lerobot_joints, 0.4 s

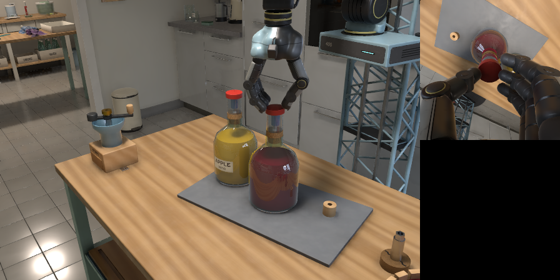R joints -9 56 46 67 141 -73 -83, 774 431 298, 0 -2 -100, 72 -69 1, 30, tips 0 -28 175, 30 26 178, 0 25 177, -30 26 178. Torso joints 590. Camera 1283 1158 600, -38 -83 -42, -90 43 -5
{"j1.pos": -8.8, "j2.pos": 55.9, "j3.pos": 45.8, "j4.pos": 66.7, "j5.pos": 140.8, "j6.pos": -72.9, "j7.pos": -83.5, "grip.pos": 20, "thumb_x.pos": 0.0, "thumb_y.pos": -27.6, "thumb_z.pos": 175.5, "index_x.pos": 30.3, "index_y.pos": 25.6, "index_z.pos": 178.2, "middle_x.pos": 0.0, "middle_y.pos": 25.4, "middle_z.pos": 177.3, "ring_x.pos": -30.3, "ring_y.pos": 25.9, "ring_z.pos": 177.9, "t1.pos": 589.8}

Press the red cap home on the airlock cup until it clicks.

{"j1.pos": -9.0, "j2.pos": 56.8, "j3.pos": 45.6, "j4.pos": 66.8, "j5.pos": 140.5, "j6.pos": -72.3, "j7.pos": -83.2, "grip.pos": 20, "thumb_x.pos": 0.0, "thumb_y.pos": -27.0, "thumb_z.pos": 175.4, "index_x.pos": 30.3, "index_y.pos": 24.6, "index_z.pos": 178.2, "middle_x.pos": 0.0, "middle_y.pos": 27.2, "middle_z.pos": 177.6, "ring_x.pos": -30.3, "ring_y.pos": 25.8, "ring_z.pos": 177.9, "t1.pos": 589.2}
